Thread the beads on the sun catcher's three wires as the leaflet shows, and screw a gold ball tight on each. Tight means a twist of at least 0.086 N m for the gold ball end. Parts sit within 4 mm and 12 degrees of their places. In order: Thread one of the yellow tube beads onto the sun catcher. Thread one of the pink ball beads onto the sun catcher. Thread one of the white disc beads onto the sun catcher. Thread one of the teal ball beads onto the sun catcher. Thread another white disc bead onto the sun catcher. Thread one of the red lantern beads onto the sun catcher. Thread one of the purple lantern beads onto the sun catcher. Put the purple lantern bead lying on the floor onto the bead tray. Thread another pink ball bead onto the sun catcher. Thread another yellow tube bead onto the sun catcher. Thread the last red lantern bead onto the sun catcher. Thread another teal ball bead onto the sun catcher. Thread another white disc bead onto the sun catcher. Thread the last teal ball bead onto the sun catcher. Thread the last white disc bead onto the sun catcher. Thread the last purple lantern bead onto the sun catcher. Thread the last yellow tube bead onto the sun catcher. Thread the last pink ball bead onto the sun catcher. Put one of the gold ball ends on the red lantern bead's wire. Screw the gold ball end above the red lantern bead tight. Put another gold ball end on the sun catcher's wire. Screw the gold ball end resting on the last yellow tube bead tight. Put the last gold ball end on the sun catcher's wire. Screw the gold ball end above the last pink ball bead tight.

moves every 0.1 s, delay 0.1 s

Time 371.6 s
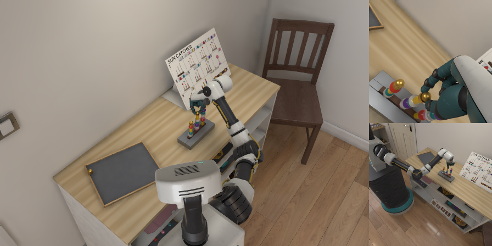C546 R518774534500600500415501552000t507536624i524556626m507544570r491540563l479540556e565758456

Rt510507497i495493497
Rt510509497
Ri498492497
Rt507511497
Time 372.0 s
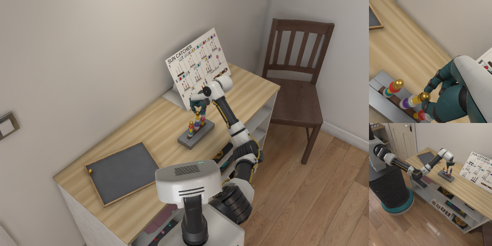C546 R518774535500600500415500552003t513533624i517558625m507544570r491540563l479540556e565758456

Rt503499500i498503500
Rt503496500i499506500
Rt501495500
Rt496497500i504503500
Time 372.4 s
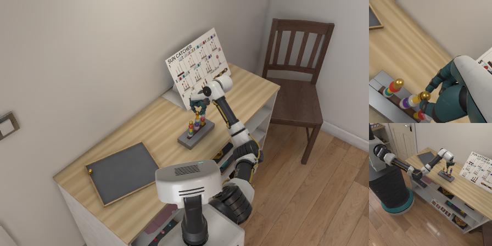C546 R518774534500600500415501552007t516531624i515562625m507544570r491540563l479540556e565758456

Rt490501500i509499500
Rt487505500i512495500
Rt490507500i509493500
Rt497508499i503493499
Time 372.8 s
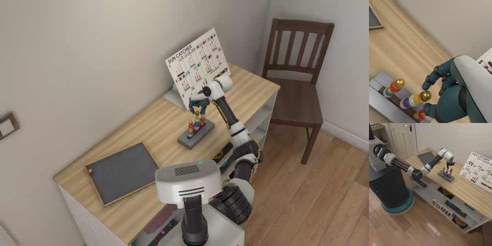C546 R518774534500600500415501552006t505531624i526561626m507544570r491540563l479540556e565758456

Rt504509499i497491498
Rt508510498i495490497
Rt508506499i495493498
Rt508505499
